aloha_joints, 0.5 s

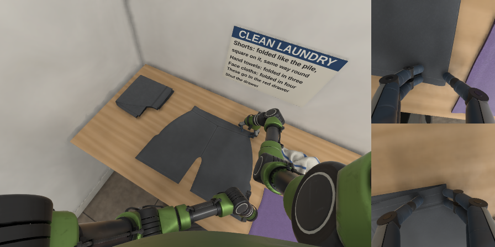R joints 30 21 53 42 -71 86, 547 -411 819, 0 0 -100, -64 -77 0, 38, tips 0 -28 145, 12 27 147, -12 27 147. L joints -79 10 68 33 -50 125, 127 -263 819, 0 0 -100, -49 -87 0, 37, tips 0 28 146, 12 -27 147, -12 -27 147. Torso joints 771. Base. Head -5 60. Camera 99 -8 1760, 50 -4 -87, -9 -100 0
[-1.381, 0.172, 1.191, 0.572, -0.878, 2.174, 0.30, 0.000, 0.028, 0.146, 0.012, -0.027, 0.147, -0.012, -0.027, 0.147, 0.524, 0.359, 0.927, 0.733, -1.243, 1.505, 0.30, 0.000, -0.028, 0.145, 0.012, 0.027, 0.147, -0.012, 0.027, 0.147, 0.771, 0.000, 0.000, 0.000, -0.086, 1.047]

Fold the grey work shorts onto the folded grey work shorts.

[-1.381, 0.176, 1.177, 0.574, -0.872, 2.170, 0.21, 0.000, 0.020, 0.144, 0.012, -0.021, 0.146, -0.012, -0.021, 0.146, 0.524, 0.365, 0.909, 0.736, -1.235, 1.498, 0.21, 0.000, -0.020, 0.144, 0.012, 0.021, 0.145, -0.012, 0.022, 0.145, 0.771, 0.000, 0.000, 0.000, -0.084, 1.047]
